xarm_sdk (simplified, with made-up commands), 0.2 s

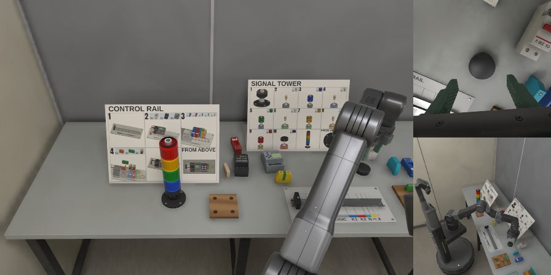R 363 -649 96, 0 1 -100, 11 -99 -1, 75. Base. Camera -155 313 918, 69 -35 -64, -45 -89 0
arm.set_servo_cartesian([362.7, -649.0, 96.0, -179.5, -0.2, 6.1])
arm.set_gripper_position(576)
base.move(0.0, 0.0, 0.0)

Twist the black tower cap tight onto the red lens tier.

arm.set_servo_cartesian([362.4, -652.1, 83.5, -179.8, 0.1, 6.8])
